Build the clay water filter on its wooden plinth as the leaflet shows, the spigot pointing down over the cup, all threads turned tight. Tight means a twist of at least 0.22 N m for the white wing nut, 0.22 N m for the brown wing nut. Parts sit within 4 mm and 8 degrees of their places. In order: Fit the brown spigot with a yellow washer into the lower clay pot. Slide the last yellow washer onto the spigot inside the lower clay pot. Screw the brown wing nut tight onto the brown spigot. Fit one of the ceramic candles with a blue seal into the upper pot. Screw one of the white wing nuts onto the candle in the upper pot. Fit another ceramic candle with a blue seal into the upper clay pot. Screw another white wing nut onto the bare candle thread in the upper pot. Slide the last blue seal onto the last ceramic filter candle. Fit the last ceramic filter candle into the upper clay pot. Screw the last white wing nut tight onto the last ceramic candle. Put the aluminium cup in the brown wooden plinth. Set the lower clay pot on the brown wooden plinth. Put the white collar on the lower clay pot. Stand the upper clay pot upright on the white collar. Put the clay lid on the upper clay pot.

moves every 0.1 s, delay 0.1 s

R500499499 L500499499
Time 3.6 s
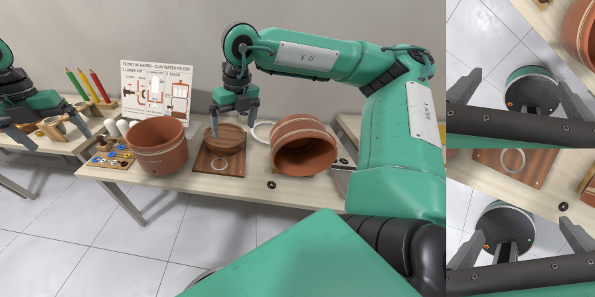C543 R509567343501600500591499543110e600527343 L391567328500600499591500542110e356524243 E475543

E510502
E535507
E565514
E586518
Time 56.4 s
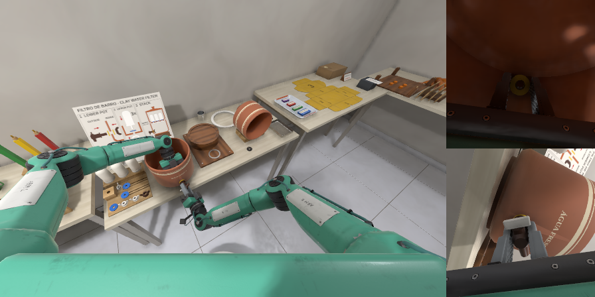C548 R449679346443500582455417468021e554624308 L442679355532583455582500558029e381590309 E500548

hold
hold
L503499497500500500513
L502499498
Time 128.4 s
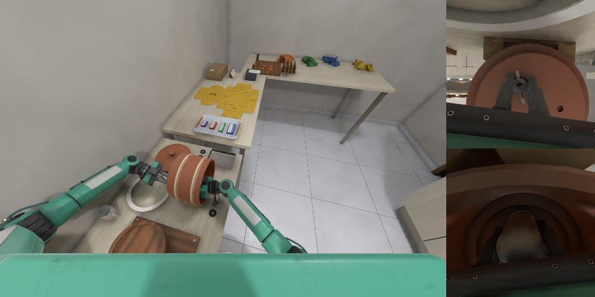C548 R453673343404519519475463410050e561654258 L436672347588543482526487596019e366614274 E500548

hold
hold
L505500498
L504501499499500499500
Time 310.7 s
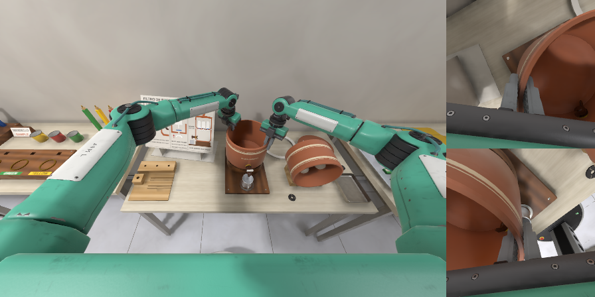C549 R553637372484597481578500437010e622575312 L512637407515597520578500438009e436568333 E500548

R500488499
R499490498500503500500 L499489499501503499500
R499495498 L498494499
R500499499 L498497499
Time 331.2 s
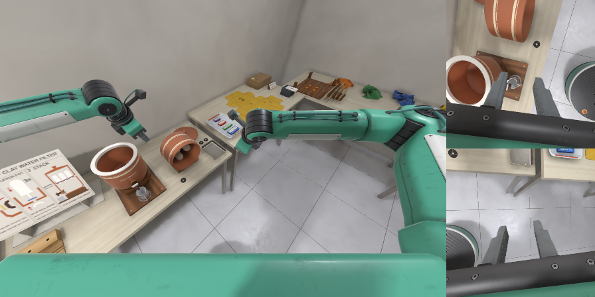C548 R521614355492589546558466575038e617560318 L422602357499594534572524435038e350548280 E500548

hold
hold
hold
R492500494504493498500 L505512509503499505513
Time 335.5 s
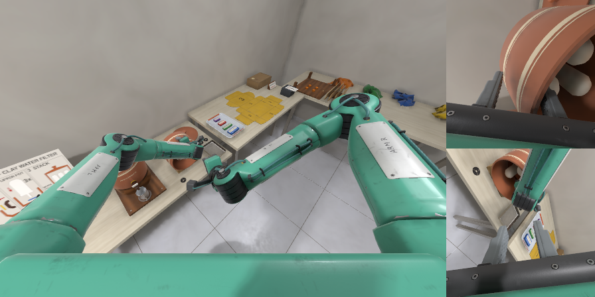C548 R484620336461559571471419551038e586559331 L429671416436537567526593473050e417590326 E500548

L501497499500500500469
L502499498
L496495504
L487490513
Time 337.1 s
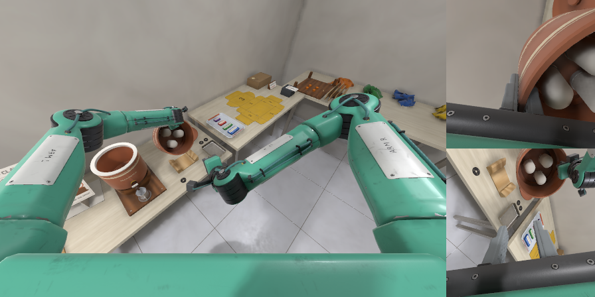C549 R484621336461559571471419551038e587559330 L413641432446559559539580455008e401566325 E500548

R469501531e477499504 L508448490503505500500
R465502535e473498504 L507447490502504500500e488473494
R463501538e472499504 L509447490502505500500
R464501538 L509446490503505500500
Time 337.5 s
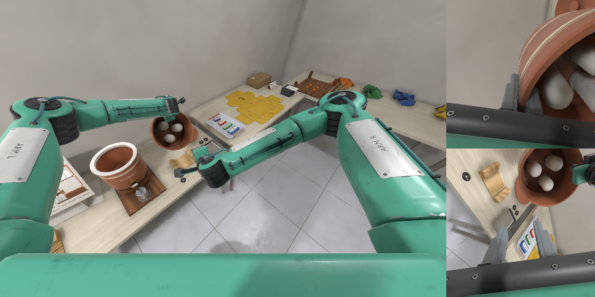C549 R471621349461559571471419551038e577558332 L415624428451560563536580451008e393556321 E500548

R465501537500501500500 L510447489503505500500
R466501535 L510446489502505500500
R470500529 L510446489502505500500e493479494
R475500524 L509449489503505500500e494479494
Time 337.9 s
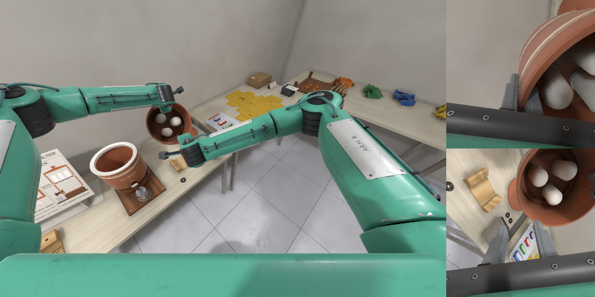C549 R455623366462559571471419552038e564559332 L418607424456560567532580449008e386546317 E500548

R482499518 L508455491502504500500e495483494
R488499512 L507462492502503500500e498489497
R495498505 L506473495502502500500e500494499
Le502497501
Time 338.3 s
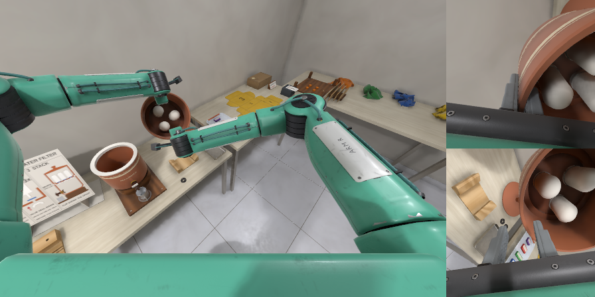C549 R446624376462559571471419552038e556561332 L420594421461560570528580447008e383540314 E500548

L503488497
hold
hold
R502498496
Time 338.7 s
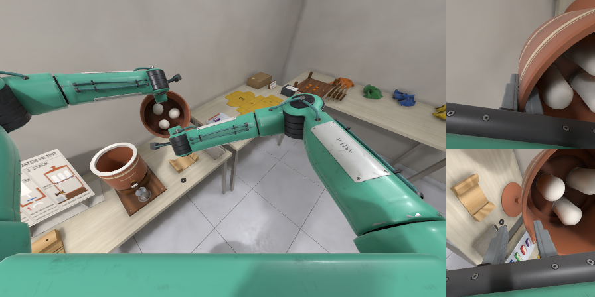C549 R446624376462559571471419552038e555561332 L421592422461559571528581448008e382539313 E500548

L503489494
R503498496 L504488494
R504497495 L505487493
hold
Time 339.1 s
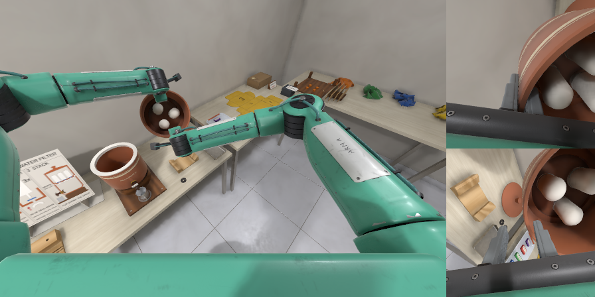C549 R446624376462559571471419551038e555561332 L421592421461559571528581448008e382539313 E500548

hold
hold
hold
R496502509500499501500
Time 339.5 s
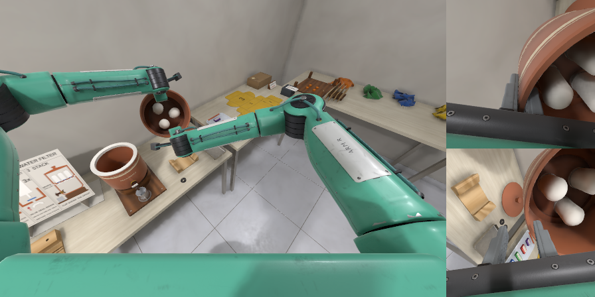C549 R446624376462559571471419551038e556561332 L421591421461559571528581448008e382539313 E500548

R490506521501497501500
R488511525e484511497
R488514524500499501500e480512496
R489513518
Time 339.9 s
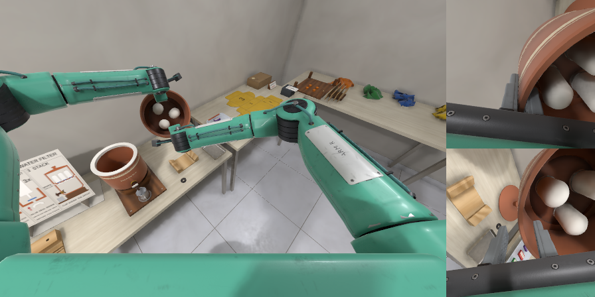C549 R442628384460558571470419550038e552564332 L421592421461559571528581448008e382539313 E500548

R492510512
R497505505
hold
R502497497
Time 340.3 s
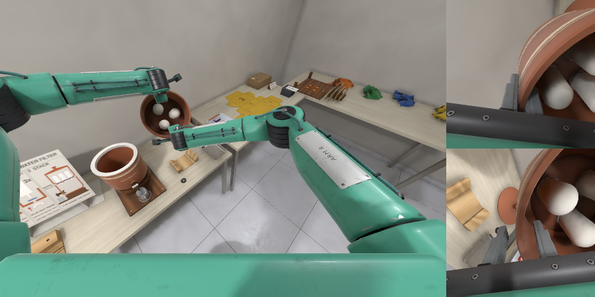C549 R438634391459559570471419551038e546568330 L421592421461559571528581448008e382539313 E500548

R502497497501500500462
hold
hold
hold
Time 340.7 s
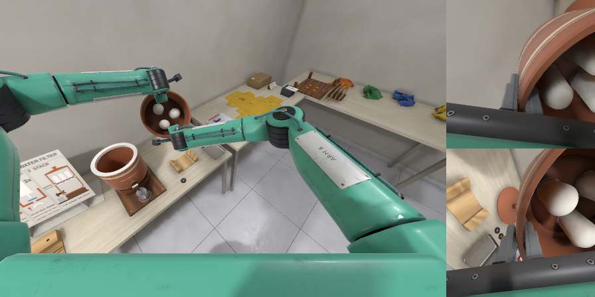C549 R438634391459558570471419550008e546569330 L421592421461559571528581448008e382539313 E500548

hold
hold
R503496495500499499500 L504490495499500500500
R506489485496500497500 L506490492494502498500
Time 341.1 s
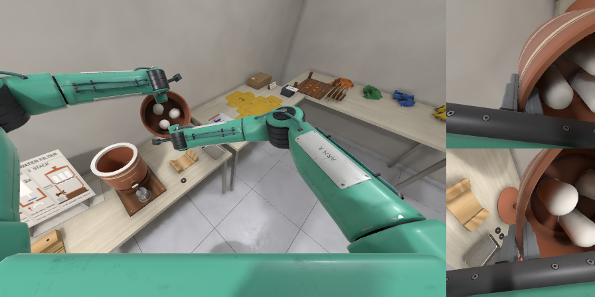C549 R438634391459558570472419551008e546569330 L421592421461559571528581448008e382539313 E500548

R509482474491502495500 L507489488490503495500
R510477468488502494500 L508488486487503494500
R510475466487502494500e501474502 L509489485486503494500
R510476467486503494500e499475500 L510491485485504494500e506498503
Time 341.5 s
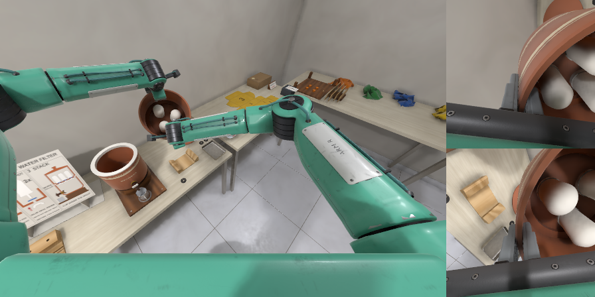C549 R441627381466572561468430565008e548561331 L423592418468572561531569435008e381538312 E500548

R510477469487503493500 L510493486486504494500e507499505
R510477469486502493500 L511494484485504493500e507498505
R510478467486502493500 L512495482485504493500e507501506
R510480465486502494500 L513497478485504494500e506502505
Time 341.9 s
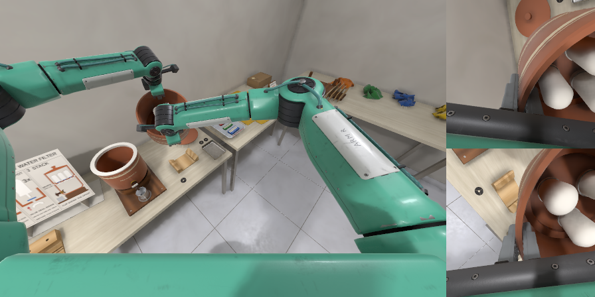C549 R445616369477586546467449579008e548549331 L426592413479586546533551420008e382536312 E500548

R510481464486502494500 L512498476486503494500e505503505
R510484463487501494500 L513500473486503494500e504503504
R510486464488501495500 L513500472487503494500e502505503
R510488464489501495500 L513501472488502495500e502506503
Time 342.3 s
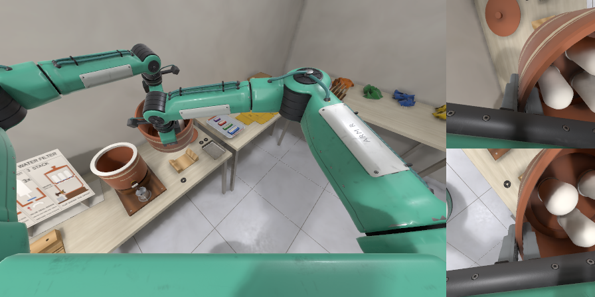C549 R448610357485594532468465588008e548544331 L430595405487594532532534412008e381538312 E500548

R510488465489501496500 L513501471488502495500e501505502
R509489465489501496500 L513502470488502495500e501504502
R509489465489501496500 L513503470488502495500e501505502
R509490465488501495500 L513504469487502495500e501506502
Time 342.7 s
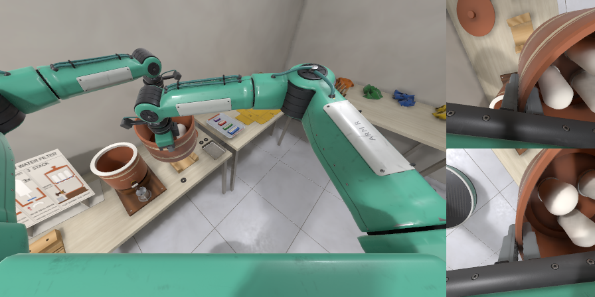C549 R452606343493598517470482594008e549542331 L435600393495598517530518406008e379540311 E500548

R508490467489500496500 L513504471488502495500e501507502
R508492471490500496500 L512502474489502496500e502504502
R506493477491500497500 L510500479491501496500e503504503
R504495485 L506497487493501497500e504504504
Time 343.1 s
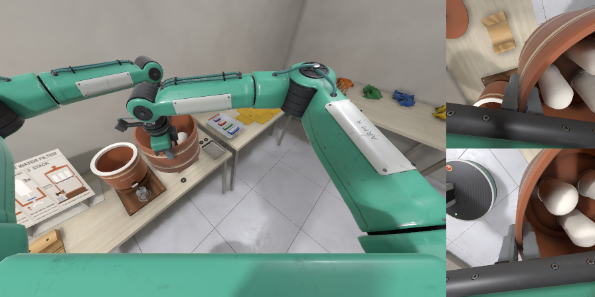C549 R455603332499600504472495596008e549541331 L439604383501600505527504404008e377542311 E500548

Le505504505
Le505500504
hold
hold
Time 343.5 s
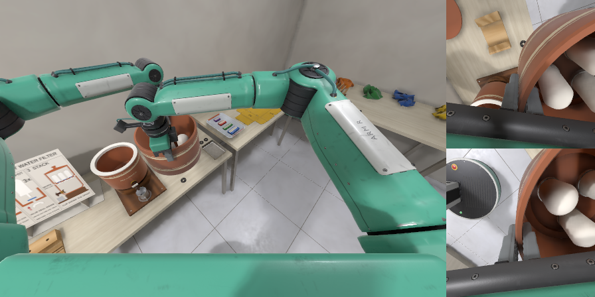C549 R455603330500600503473497596008e548541331 L440605382502600503527502404008e377543310 E500548

hold
hold
B502504500
B505512500
L500493497 B508520500
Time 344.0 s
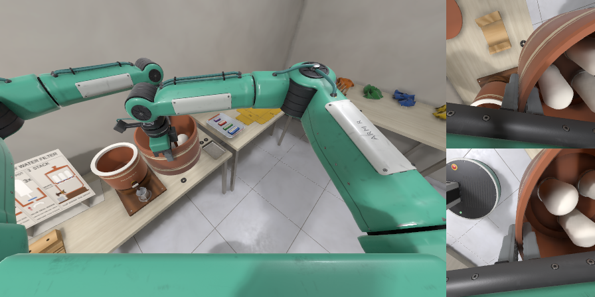C548 R455602330499600503473497596008e548541331 L440605382501600503527503404008e377542311 E500548

B512528500
B515536500
B518544500
L499493497496500499500 B520549500
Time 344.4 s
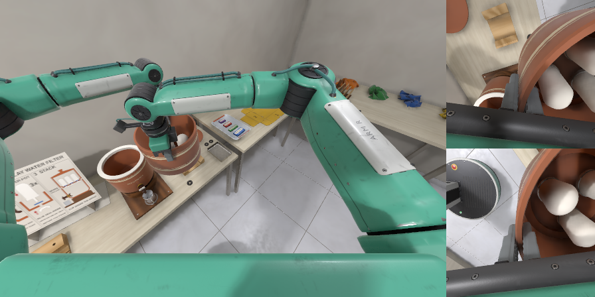C548 R455602331499600503473497596008e549541330 L440605382501600503527503404008e378542310 E500548

B523554500
B525558500
B526561500
B526563500
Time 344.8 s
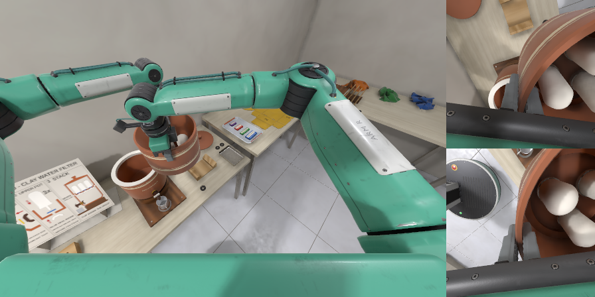C548 R455602330499600503473497596008e551541330 L440605382501600503527503404008e380542309 E500548

B527565500
B527565500
B527563500
B526561500
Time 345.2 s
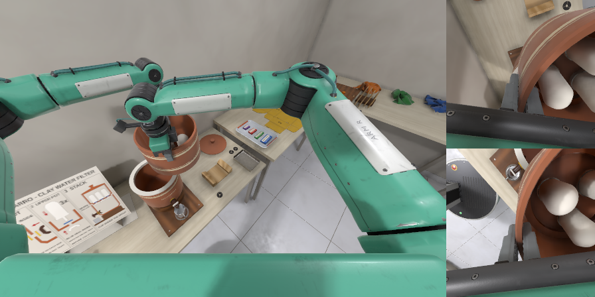C549 R455603330499600503473497596008e552541329 L440605381501600503527503404008e381542309 E500548

B524557500
B521552500
B520547500
B517541500
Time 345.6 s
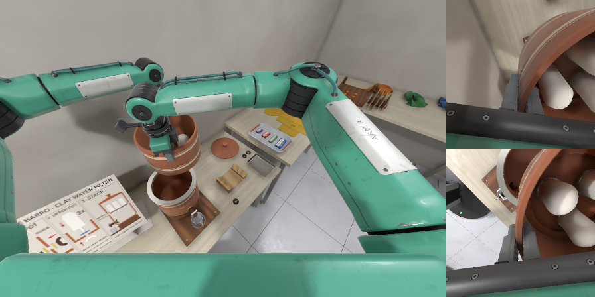C549 R456603330499600503473497596008e552541329 L441605381501600503527502404008e380542309 E500548

B514534500
B511526500
B508518500
B504510500
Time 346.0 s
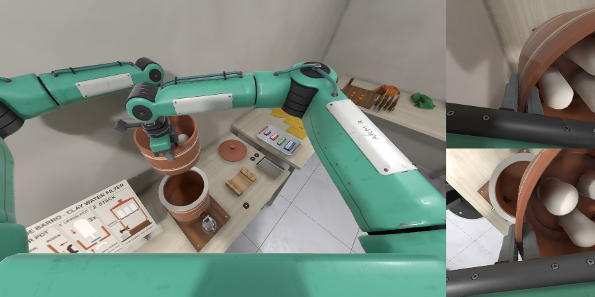C549 R456603330499600503473497596008e551541330 L441605381501600503527502404008e380542310 E500548

hold
hold
hold
hold
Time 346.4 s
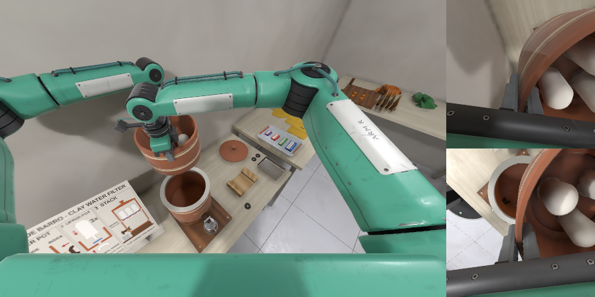C548 R455602330499600503473497596008e549541331 L440605381501600503527503404008e377542311 E500548

hold
R500499498500500500500 L500491498500500500500
hold
L503490496
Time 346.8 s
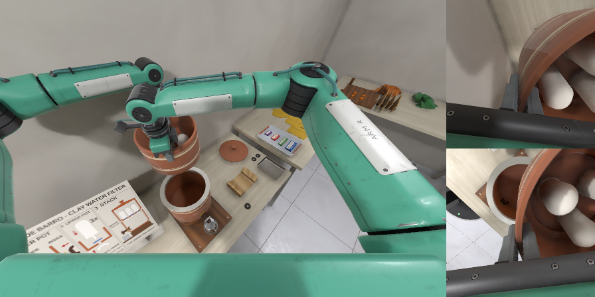C549 R455603330499600504473496596008e549541330 L440605381501600505526504404008e377542310 E500548

R503503496 L503499496
R502516498 L502512497
R501526498 L501523498
R500529499 L500526498
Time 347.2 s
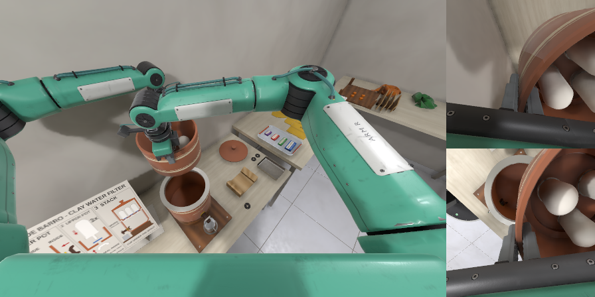C548 R455606331499600505473494596008e549543331 L440607382501600506527505404008e376543311 E500548

R501524498 L501522498e505515506
R502517497 L502515497e506511506
R502509497 L502506496e506505505
Re497504500 Le505502504
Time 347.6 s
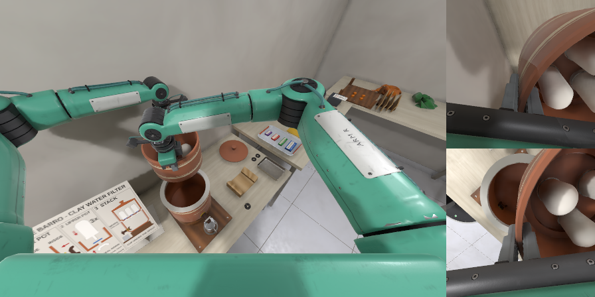C549 R455618331499600504473496596008e549550331 L440620382501600504527504404008e378550311 E500548

hold
hold
R502497497
R504497491 L504494491
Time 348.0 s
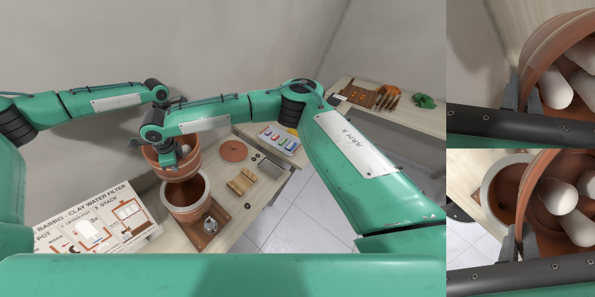C548 R455620331499600504473496596008e548550332 L440621382501600504527504404008e377550312 E500548

R507498480497500499500 L508497479497501499500e500500500
R510499470497501499500 L512499470496501499500e497503498
R511499466497501499500 L513499466496501499500e497503498
R511499466497501499500 L513499466496501499500e496502497
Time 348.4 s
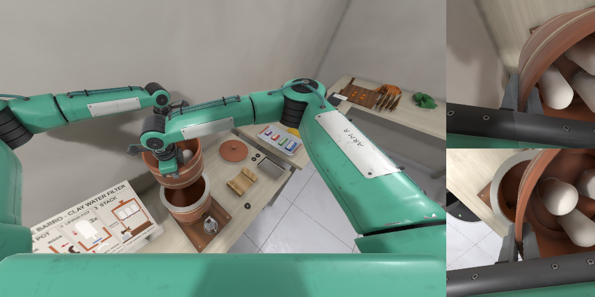C549 R458621323499600503474497596008e549551332 L443623374501600503526502403008e376551310 E500548

R510501466496500499500 L512502466496501499500e496503497
R509503470 L511504470496501499500e500504500
R508509475497501499500 L510509475e501507501
R506513482 L507512482497501499500e501505501
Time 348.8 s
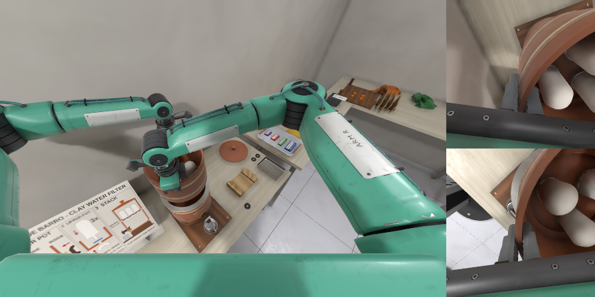C548 R461623310500600500475500597008e550552332 L448627362502600500525500403008e373552309 E500548

R503514491 L504512490e503507503
R502512497 L502509496e506508505
R501507498 L501504497e505505504
R502504498 L501501497498500500500e503506503
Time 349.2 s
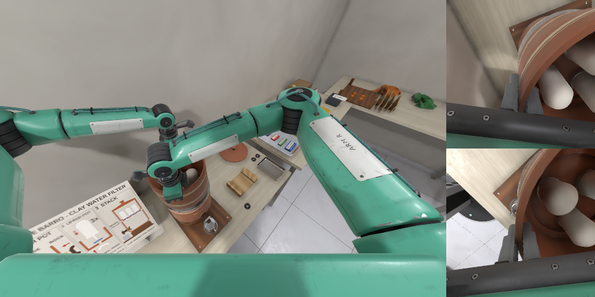C548 R462631308500600499476501597008e549556332 L449635359503600499524499403008e373555309 E500548

R502501497 L502498497e504503503
R502500497 L502497496e505500504
Le504501503
hold
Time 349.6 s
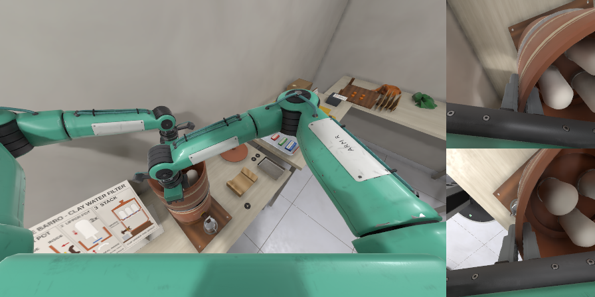C548 R462632307500600499475501597008e549557332 L449637359502600499524498403008e373556309 E500548

hold
hold
R502499498 L501496497
R502502498 L501499497
R502503498 L501500497
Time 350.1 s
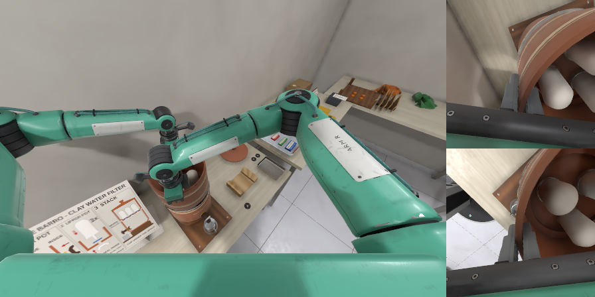C548 R462633307500600499475501597008e549557332 L448638359503600499525498403008e373556309 E500548

R501504498499500500528 L502507498499501500528
hold
hold
R501500500
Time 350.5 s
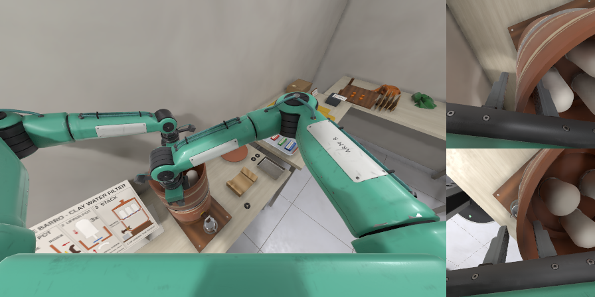C548 R462635308500600499475501597036e549559333 L448640360502600499524499403036e374558311 E500548

R501497499 L500497498
R502481498e500499500 L501480498e499490500
R504464499e506480501 L501462498500499500500e497481497
R514459505501504501500e518471502 L500448497501497500500e493477493
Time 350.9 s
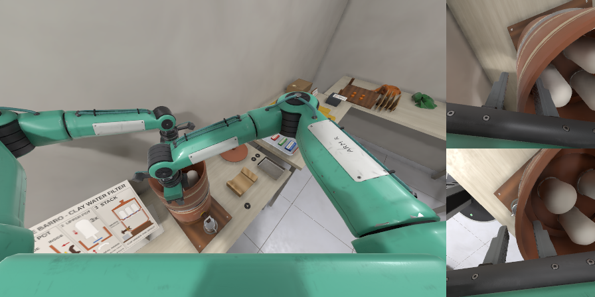C548 R462630308501600498475502597036e549559333 L448635359503600498524498403036e374556310 E500548

R525464512502509503500e533476502 L494445495502494499500e490478489
R539479519502512503500e549488502 L477456491503487497500e474486473
R549492525502514503500e559496500 L460468486506480494500e461494456
R552502527502514503500e563502496 L451475481507476493500e456499445
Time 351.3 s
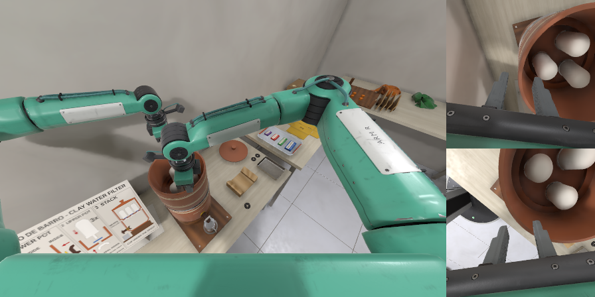C548 R474618315497600501489499599036e562549334 L441616357506600503537501407036e366547303 E500548

R552505527502513503500e562504492 L450474480507475493500
R553508526502512503500e561504488 L457476481507477494500
R553511526502513503500 L466481484505481496500
R553515527502513504500 L481490490503489498500
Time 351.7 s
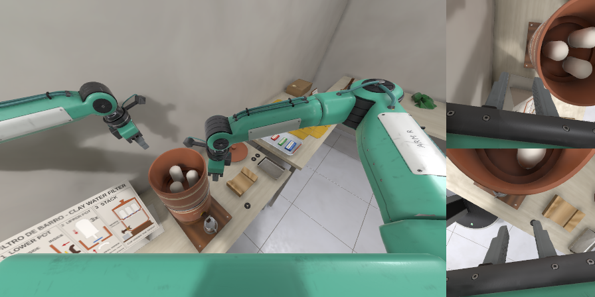C548 R497621327492600505508496600036e589550331 L422606350512598517567505426036e350548279 E500548

R552519527501513504528 L494496497
R550523526501513503500
R548526525502513503500e541512478
R545529522502513503500
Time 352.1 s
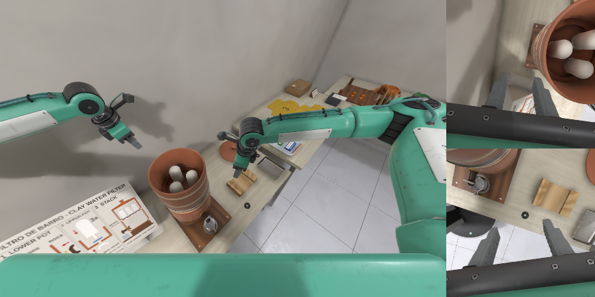C548 R518630338488599508528495596064e612556321 L418604348512597519572505431036e345549271 E500548

R544530521502512503500
R544533521502512503500
R544534522502512503500
R543536522502511503500
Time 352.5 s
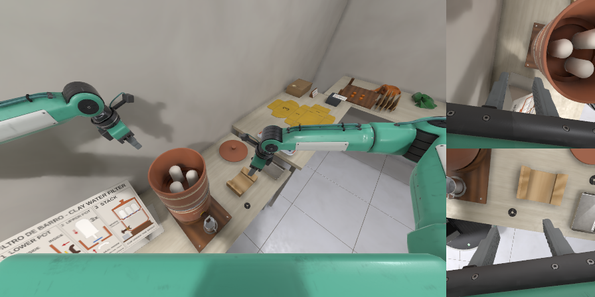C548 R537644348485598513545495589064e627562312 L418604348512597519572505430036e346549272 E500548

R542537521502511503500e517514482
R540537519502511503500
R538536518503510503500
R534533516502509502500
